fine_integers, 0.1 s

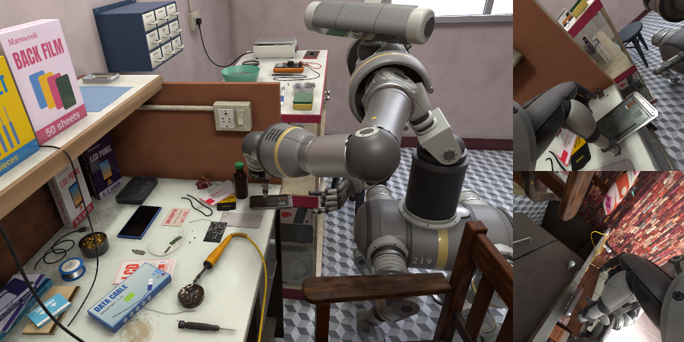R 408 240 758, 98 18 -7, -18 98 0, 53, tips 13 -5 104, 13 84 105, 5 37 62, -9 34 55, -18 33 51. L 545 249 808, 0 -1 -100, -17 99 -1, 60, tips 13 10 103, 13 -89 104, 5 -37 64, -8 -34 55, -18 -33 50. Camera 370 1133 1386, 19 -84 -50, -98 -19 -6
40839,23983,75802,-1464,16375,1338,5300,1300,-531,10436,1312,8380,10500,502,3676,6232,-858,3421,5527,-1813,3288,5059,54467,24929,80828,-2698,31283,-192,6047,1261,999,10333,1321,-8914,10382,538,-3701,6358,-800,-3397,5506,-1782,-3279,4993

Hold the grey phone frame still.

40835,23988,75802,-1464,16374,1338,5285,1294,-533,10434,1308,8386,10497,477,3636,6295,-860,3426,5504,-1763,3244,5140,54815,25820,80976,-3585,31191,-190,4836,1264,-43,10093,1222,-8236,10491,551,-3697,6316,-801,-3398,5518,-1764,-3281,4999
